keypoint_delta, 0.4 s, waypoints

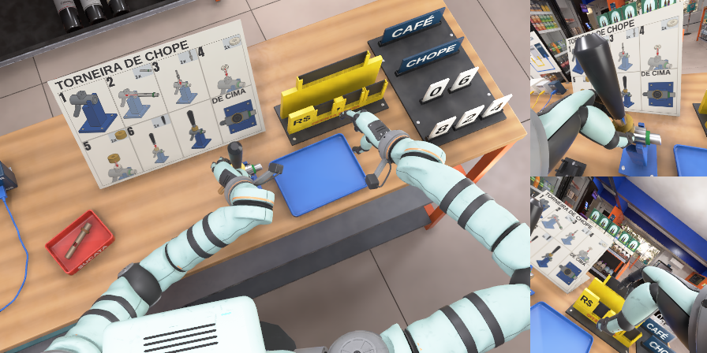R 176 1118 518, -34 91 24, -36 -37 86, 40, tips 12 3 104, 13 76 105, 5 36 62. L -58 1202 468, 24 88 42, 87 0 -49, 32, tips 13 -18 105, 18 -62 105, 3 -62 105. Base. Camera 2197, 0 94 35, 100 0 0

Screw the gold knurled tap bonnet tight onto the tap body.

R499500501t500500500i500500500m500500500 L474501531516502436580502448t501483496i499511497m501506499 B500500500
